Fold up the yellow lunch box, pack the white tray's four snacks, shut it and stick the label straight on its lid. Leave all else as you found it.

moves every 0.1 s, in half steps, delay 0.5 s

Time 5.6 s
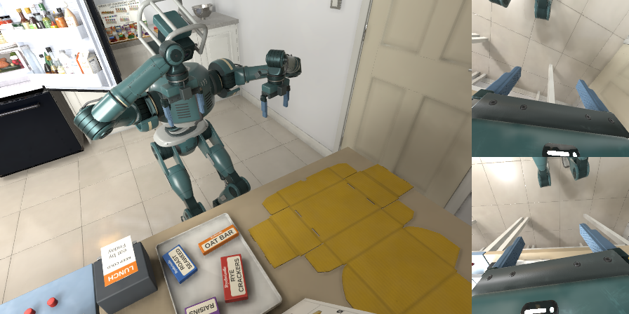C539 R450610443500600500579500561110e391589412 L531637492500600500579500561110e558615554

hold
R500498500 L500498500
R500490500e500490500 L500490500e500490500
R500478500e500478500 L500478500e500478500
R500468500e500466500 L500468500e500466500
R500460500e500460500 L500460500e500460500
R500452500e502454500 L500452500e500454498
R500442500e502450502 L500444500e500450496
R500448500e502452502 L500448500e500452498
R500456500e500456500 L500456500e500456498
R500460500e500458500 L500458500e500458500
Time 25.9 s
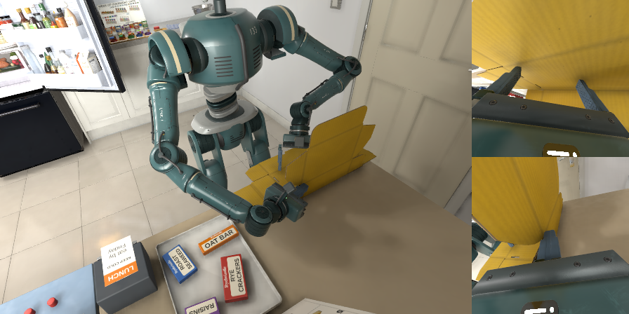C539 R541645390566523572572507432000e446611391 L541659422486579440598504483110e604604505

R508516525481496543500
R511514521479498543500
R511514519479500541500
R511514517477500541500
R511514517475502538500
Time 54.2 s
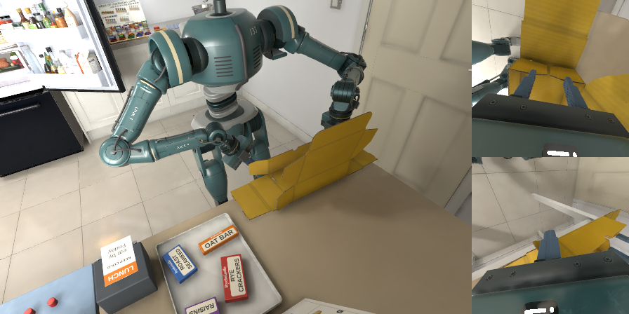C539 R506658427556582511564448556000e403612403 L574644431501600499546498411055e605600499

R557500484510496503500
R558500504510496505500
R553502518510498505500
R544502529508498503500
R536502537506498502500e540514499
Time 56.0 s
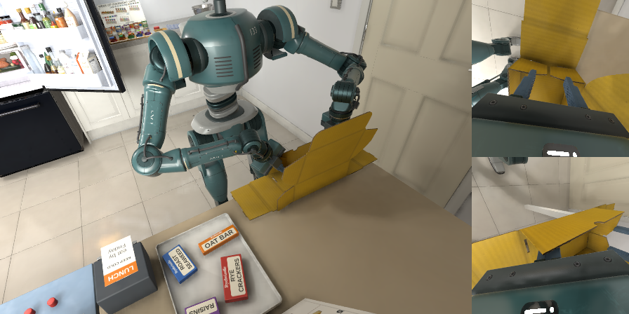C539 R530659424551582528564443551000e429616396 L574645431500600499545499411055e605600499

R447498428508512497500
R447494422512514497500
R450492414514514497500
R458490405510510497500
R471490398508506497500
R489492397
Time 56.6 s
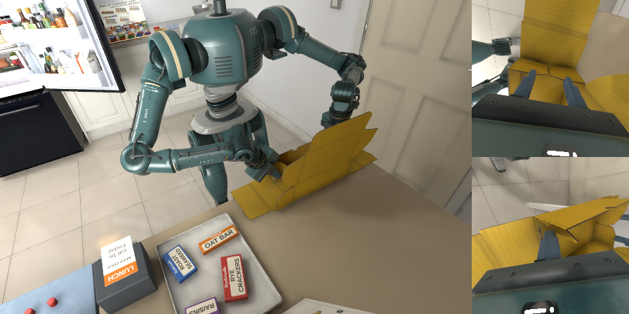C539 R523659415552581527566442548000e420612395 L574645431501600499545499411055e605600499

R507494402502502498500
R527500422502502494500
R544504443505500492500
R552510472505500492500e551514490
R554512498505500490500
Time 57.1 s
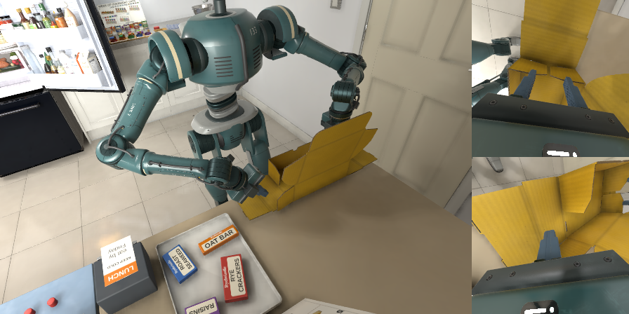C539 R511656392557576530568435535000e408604394 L574645431501600499545499411055e605600499

R544514525503502488500
R533512542499504488500
R514510553493506491500
R502508556486506495500
R496506558480508499500
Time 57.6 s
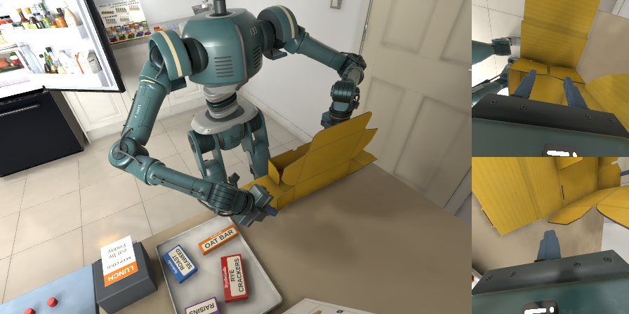C539 R518656374562572532564431532000e419606391 L574645431501600499545499411055e605600499

R500506558478510502500
R512506557476510506500
R524504552475508508500 L502524504
R537502543479508509500
R546502531481508507500
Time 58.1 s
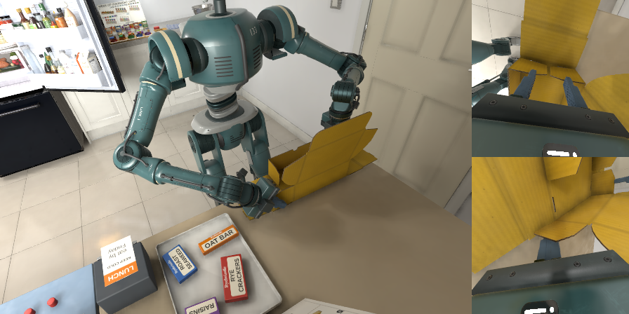C539 R525658384568567529559426532000e417610394 L574645431501600499545499411055e605600499

R551502516485506507500
R554500504490502505500
R551500491494502504500
R545502489496502502500
R529502490
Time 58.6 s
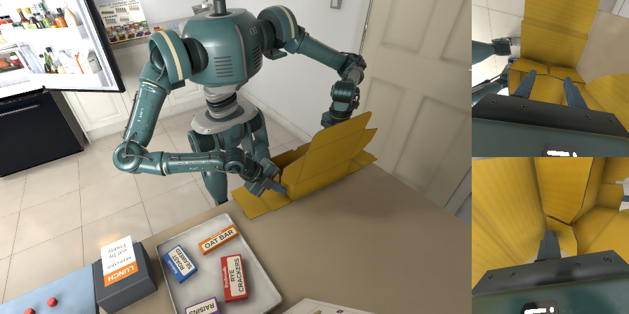C539 R528659399567574506565437543000e417614397 L574645431500600499545499411055e606600499

R512502495
hold
hold
hold
hold
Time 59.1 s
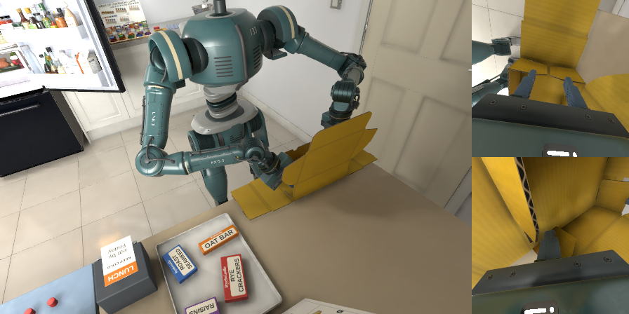C539 R541659400564577497569444546000e431619398 L574645431500600499545499411055e606600499

hold
R498500500
R470496504500500502500
R439492506500500504500
R426480503495502508500
R430466499491504513500
R442454498483506521500e481472481
R456448499474508526540
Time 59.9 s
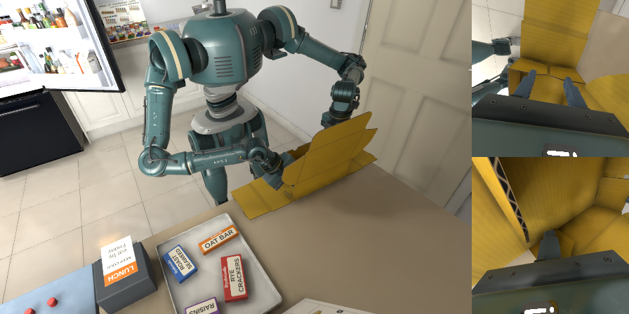C539 R541658400564576497569444546000e432619398 L574645431500600499545499411055e606600499

R476450502468512532540
R495458508463514536540
R513468513461514539540
R521478513463514538540
R517488509476510524540
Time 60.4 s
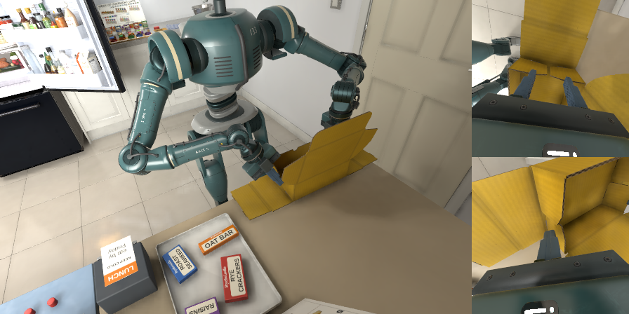C539 R523650400555582487576457548000e420614396 L574645431500600499545499411055e606600499

R508496503491504509540
R502500500498500502532
R502502498500500500500
R504502500
hold
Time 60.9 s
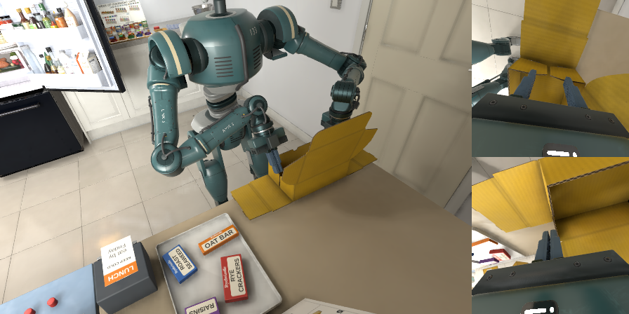C539 R524641403526585455589497546007e444614393 L574645431500600499545499411055e606600499

hold
hold
R508520501
R512538501 L502524504504500500505
R512546501e498508506 L502518502
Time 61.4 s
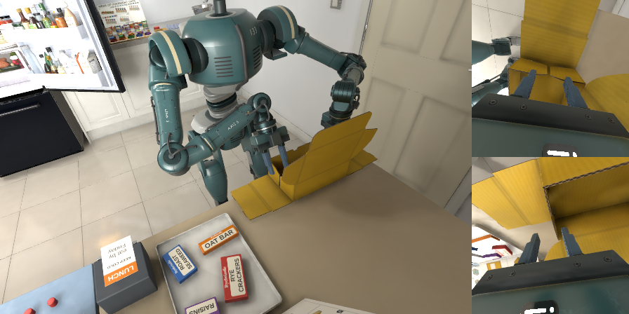C539 R524640403524585453589500545044e448614393 L574645431500600499545499411055e606600499

R510544501 L502514502
R506544498 L502506500502500502500
R502544500500500500460 L502502498500500500500
R500534500500500500460 L500500498
R502520500500500500461
R502512500
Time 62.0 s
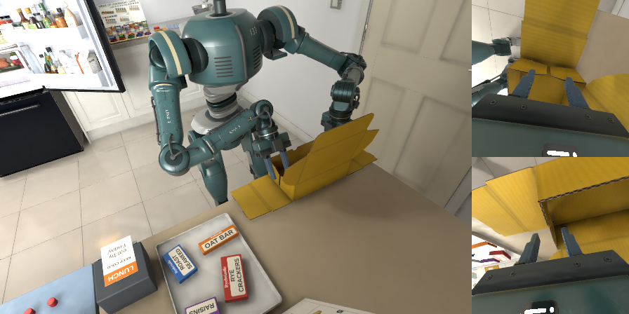C539 R526648404524585453589500545044e448616395 L574644431501600499545499411059e606600499

hold
R500504500
hold
hold
L500498500
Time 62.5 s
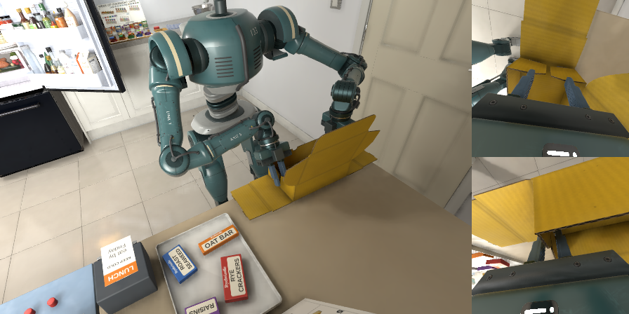C539 R526656404524585453589500545016e447618396 L575644431501600499545499411060e606600498

L500484502502500502500
L502470506504496504460
L505476514505478510460
L507492519509460519460
L508502523510450523460
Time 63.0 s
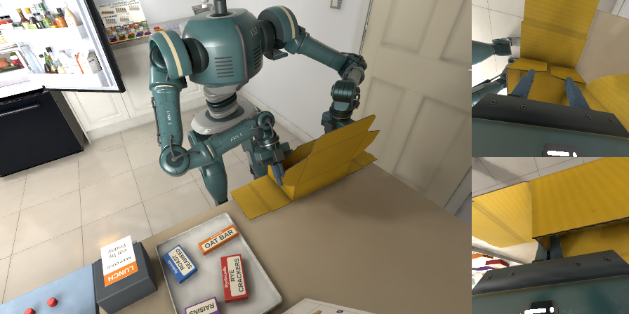C539 R526656404524585453589500545002e447618397 L574644431501600499545499411060e606600498

L508504523510448525460
R500502502500498500500 L509504521510446525500
R500502502500496500500 L509502519510446525500
L509502521510448525500
L511502519508448525500
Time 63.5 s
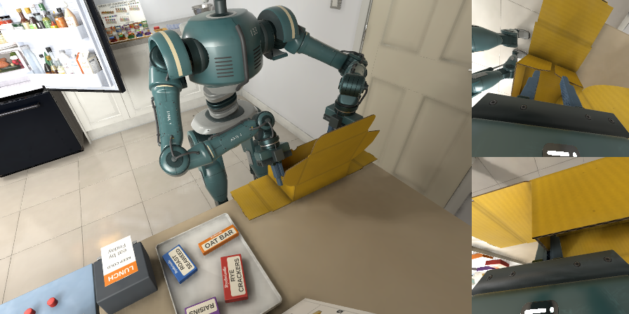C539 R526656404524585453589500545002e447618397 L575640434490599503561509421037e606598500

L511502519508448525500
L511500519510448525500
L511500517510448523500
L511502517510448523500
L511502517510448525500
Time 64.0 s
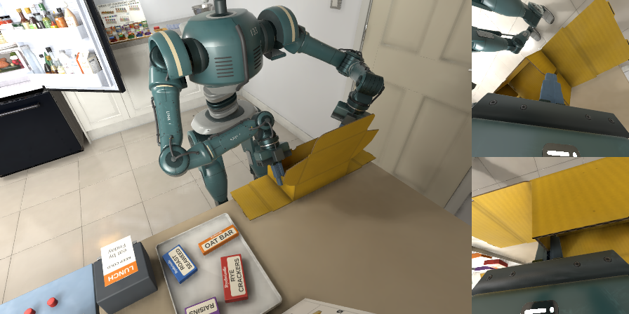C539 R526656404524585453588500547002e446618397 L577640439469595503585529456000e607599510

L513500515508448525500
L513500515508448525500
L513500515510448525500
L515502517508448525500
L517504519506450523500e498454558
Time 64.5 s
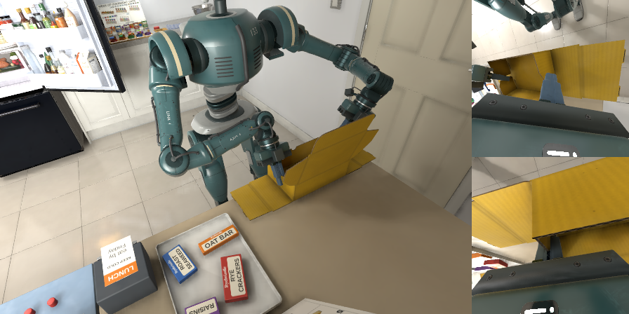C539 R526656404524585453588500547002e446618397 L580640444449585490585552506000e607598523

L516512529498454522500
L519520539490460521500
L520530552481470517500
L522534558473476512500
L519534549476482506500
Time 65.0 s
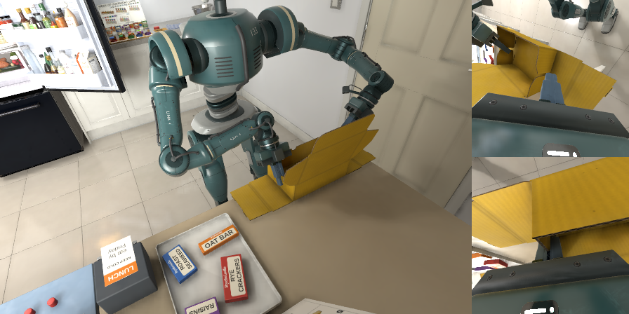C539 R526656404524585453588500547002e446618397 L584640448440574470558567546000e606593537

L514526535484488503500
L506518523488494503500
L505516518488496503500
L503516516490496503500e495512510
L505516520490494501500e482532527
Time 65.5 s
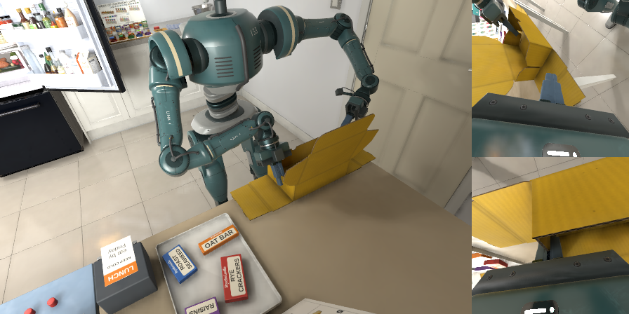C539 R526656404524585453588500547002e446618397 L588646458441559445533580551000e605574551

L506518524490494501500e474542534
L510530531488492503500e459560547
L510550533484490503500e445590546
L502566522486492503500e438610532
L495578510492496503500e441610510
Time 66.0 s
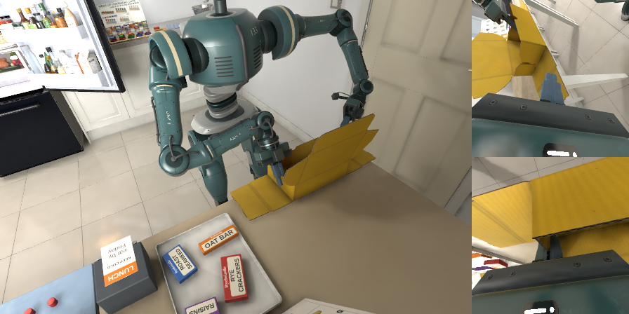C539 R526656404524585453588500547002e446618397 L591651465444549433526587542000e605571552

L494564500e458582495
L496534498
hold
hold
hold
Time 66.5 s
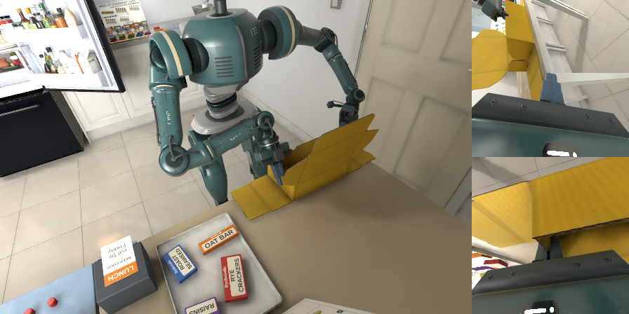C539 R526656404524585453588500547002e446618397 L593663472449540424522592533000e593590562

hold
hold
L500498500
hold
hold
hold
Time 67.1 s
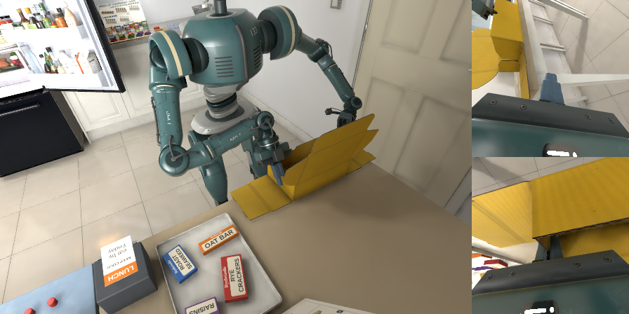C539 R526656404524585453588500547002e446618397 L592670472448539424522592533000e588600561

L510494477e497518490
L519488455e502526478
L521474451
L517460463500500498500
L512442469502502494500
L508432466503502488516
L509430459503502480500
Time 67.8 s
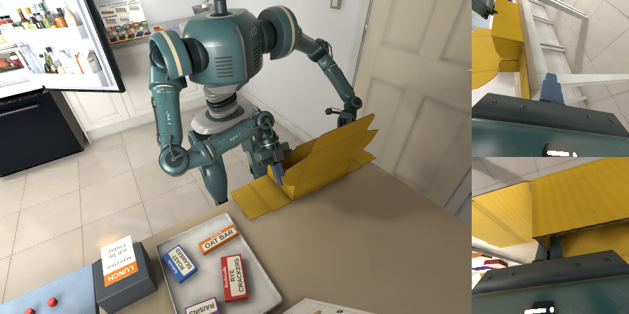C539 R526656404524585453588500547002e446618397 L593669470449539424522592533000e588601561

R502502502500496500500 L509434451504504474540
L510442445506506468540
L506450440506508466533
R504502506 L502458440504508464500
L498462444505508462536
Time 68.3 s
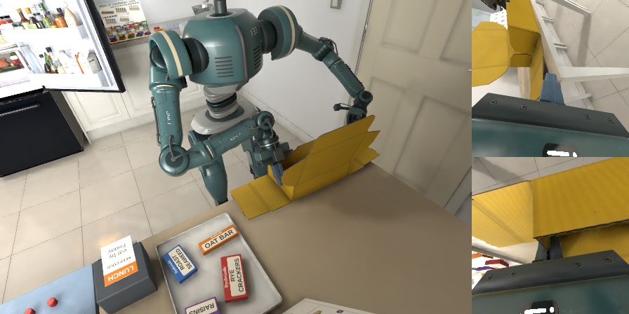C539 R526656404524585453589500545002e446618397 L597657460449543425526590534000e593597558

L491466451505508462500
L487470455506508464500
L481474461506506464500
L478478464509506463500
L474480470511504463500
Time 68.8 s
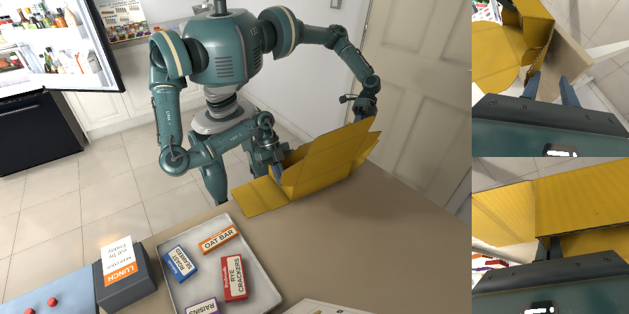C539 R526656404524585453589500545002e446618397 L598644447458558430549579536038e602584552

L472482472510502465500
L468488472510500465500
L464492473512496465500
L460500475514494467500
L457510477514492467500
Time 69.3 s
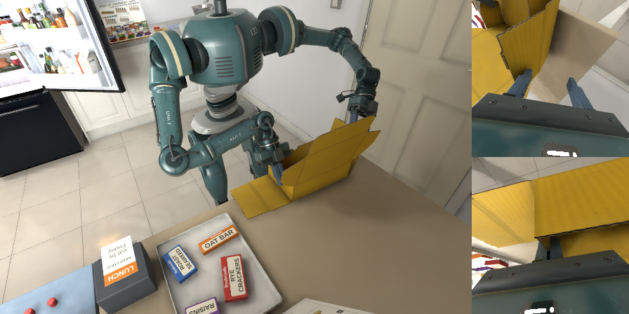C539 R526656404524585453589500546002e446618397 L595636436476573436575556535070e605587544

L457524481512492471500
L461534483510492477500
L471544488507494482500
L480550493505498488493
L492556497
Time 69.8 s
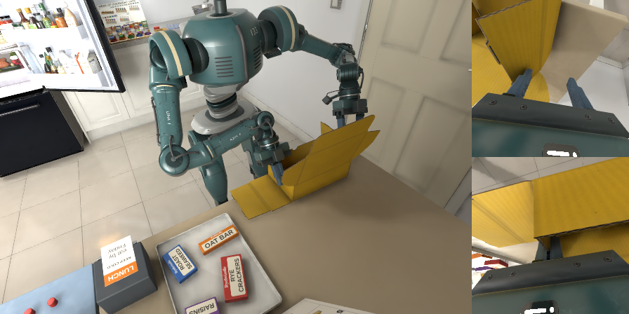C539 R526656404524585453589500546002e446618397 L587633429501583445588525539070e605600528

L500556500502500498492
L502554502
L502552504502500500496e495506514
L502548504
L502540502500502500460
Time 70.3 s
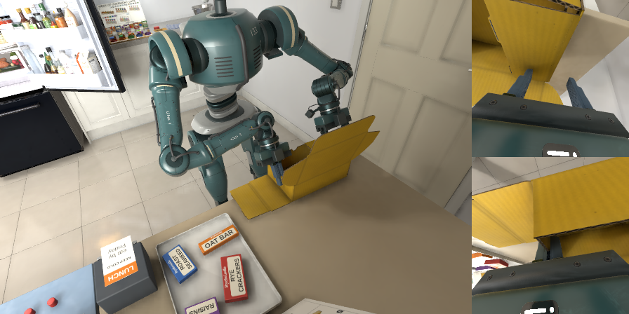C539 R526656404524585453589501546002e447618397 L577641424524585453588501547064e600612514

L502526502500502500460
L506510504500500500460
L510504505502498500465
L514504505
L512506505
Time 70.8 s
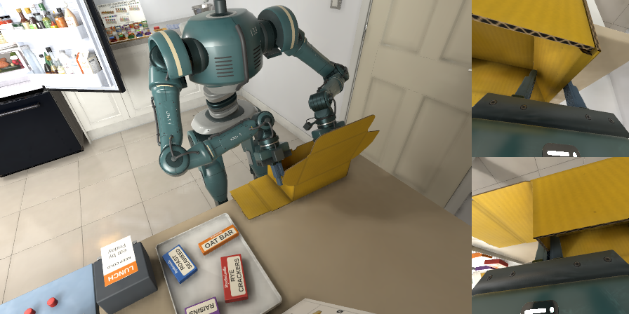C539 R526656404524585453589501546002e446618397 L577653424525585453588500547052e597614516

L506506502
hold
hold
hold
L504510502502500498508
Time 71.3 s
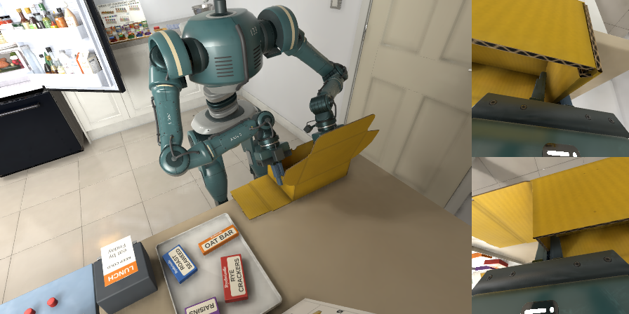C539 R526656404524585453588501547002e446618397 L578656425524585453588502547010e598614519

L504514502
L504520502
L504526502
L506530502
L506532502
L506534502
L506536502
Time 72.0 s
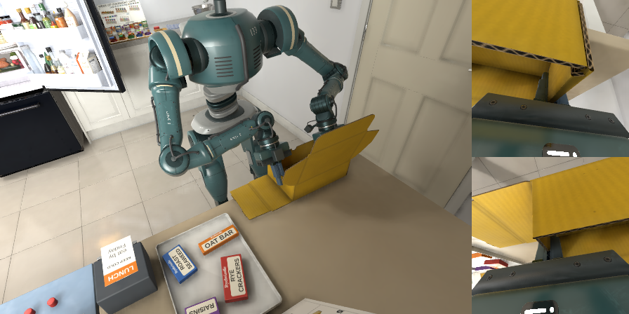C539 R526656404524585453588501547002e447618397 L578656425524585453589501546009e598614519

L506536502502500498508
hold
hold
hold
hold
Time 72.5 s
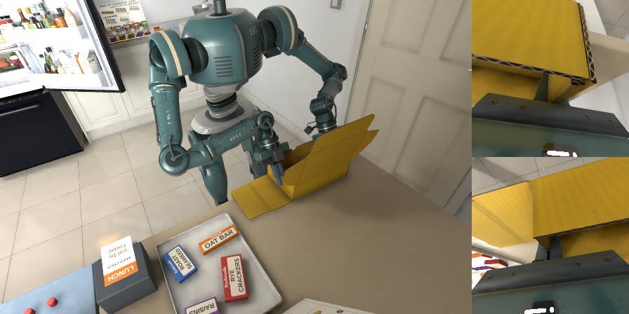C539 R526656404524585453589501547002e447618397 L578658425524585453589501546010e597614519

hold
R500500498502498498532 L506528500498498498490
R498500498502500498500 L506524500
R498500496 L506522500
L506518500
R500500496500500500500
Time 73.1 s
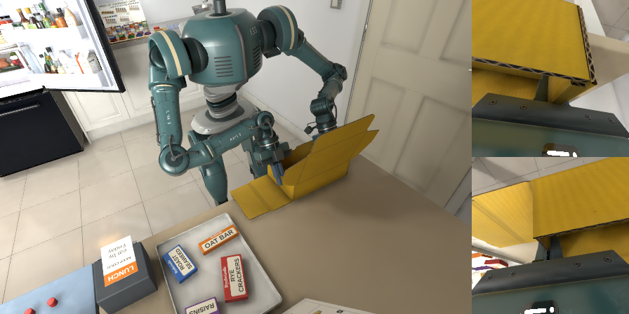C539 R526656404524585453589501546002e447618397 L578658425523586454589501546010e597615518

R500494496500502500500
R496462498502502498500
R494430500506502496466e501478482
R486430499515502493500e483478479
R480450499525502488500
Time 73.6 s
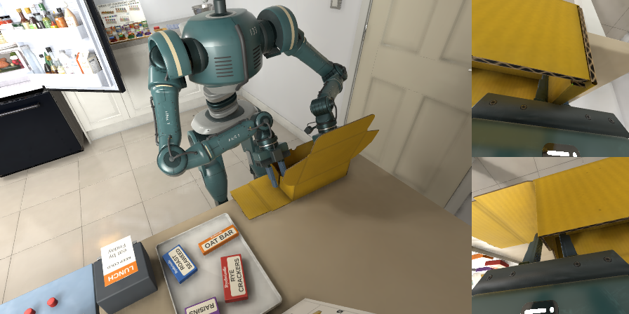C539 R525656404525585454589500546033e445618396 L578658425523586454589501546009e597615518

R472476500535504480500
R470492502544506477500
R468500504548508473500
R466502504550508473500
R466500504550506473500
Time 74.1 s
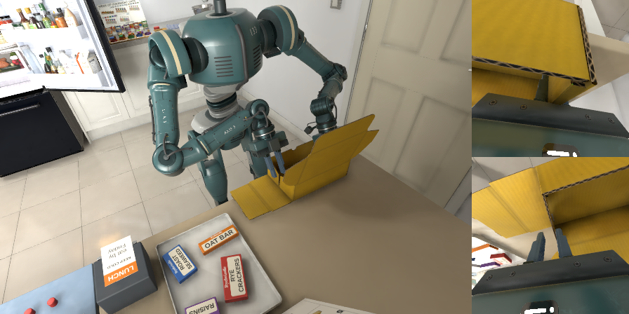C539 R524645404527587458589494545023e444615394 L578658425523586454589501546009e597615518

R466500504548506471500
R464500503546508471500e396462529
R460504503542508471500
R456510505532510468500
R447522510520512465500
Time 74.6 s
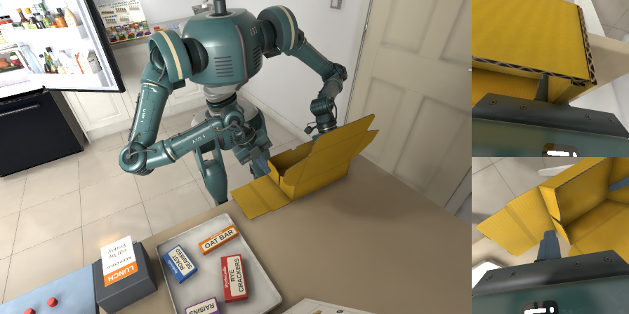C539 R514642405546589494586457529000e421613396 L578658425523586454589501547009e597615518

R439534516507516462500
R435540518497518464500
R445536514492516471500
R461532507491512479500e470480534
R472530506491510485500
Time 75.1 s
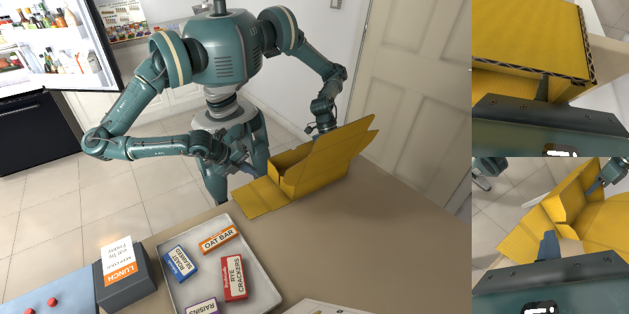C539 R503643406569570519571430502000e394603404 L578658425523586454588501547009e597615518

R471530508493508485500
R469540508493508485500
R467558508493510485500
R479572509495508490500
R496576506496504494500
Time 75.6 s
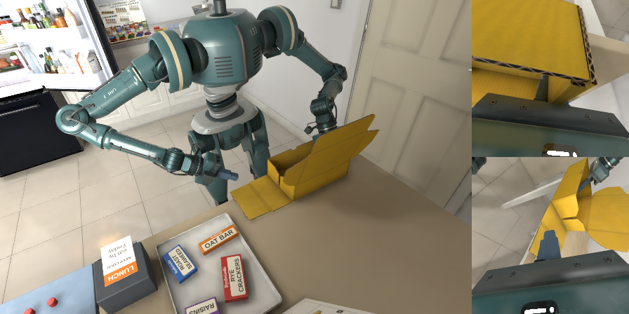C539 R489652410586550508550414497000e377588414 L578658425523586454588501547009e597615518

R506556502
R506526502e510514501
R502506500e499496490
Re498496494
hold
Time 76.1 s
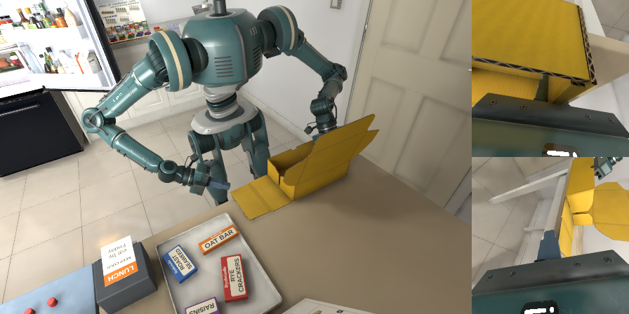C539 R482665413592539499539408499000e374605443 L578658425523586454588501547009e597615518

hold
R517494479
R531488460
R531474456
R524460466500498502500
R524442474498498506500
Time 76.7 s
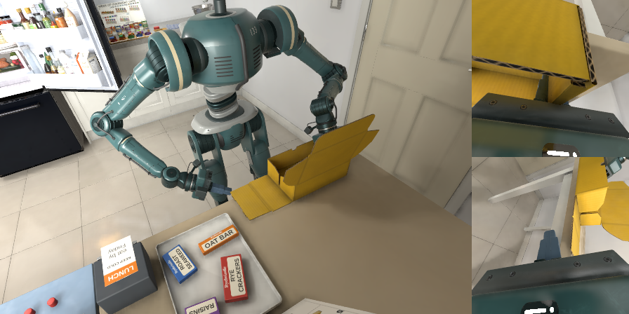C539 R483670413592539499539408499000e378610447 L578658425523586454588501547009e597615518

R524434476493498510516
R523444480491498509500
R521462481491498509500e507448426
R521472483491498507500e512458437
R521472485491498507500
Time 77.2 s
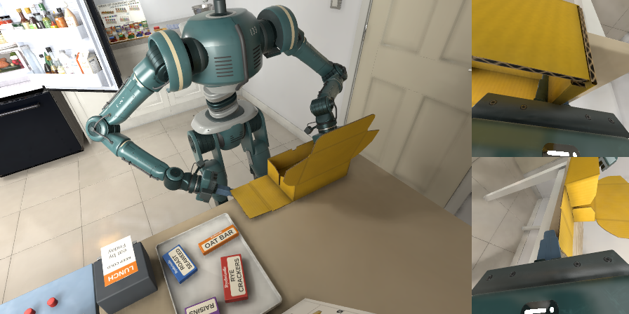C539 R489664405592540499540408500000e379610437 L578658425524586454588501548009e597615518

R523468482489496509532e512486471
R534462472483494517500e517522493
R545460463476494522500
R547462465474494524500
R546466471474494526527
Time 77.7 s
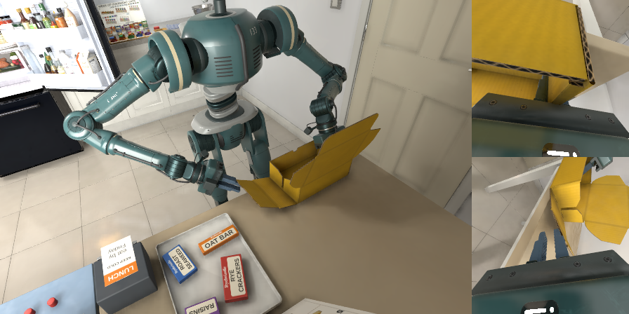C539 R493652401588547498547412508015e379594416 L579658426526586456586500551009e597615518

R548470479474494526500
R547472489474492526500
R542476495474492528500
R542478501474494530500
R542482505476496530500
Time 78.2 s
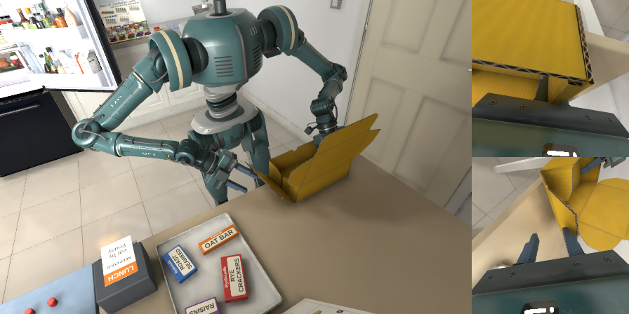C539 R502643393579561493561425526052e385600412 L579658425524586455587501548009e597615518

R541484509478498531500
R541490513478502531500
R543496517480504531500
R545504521482506531500
R543514523482508531500
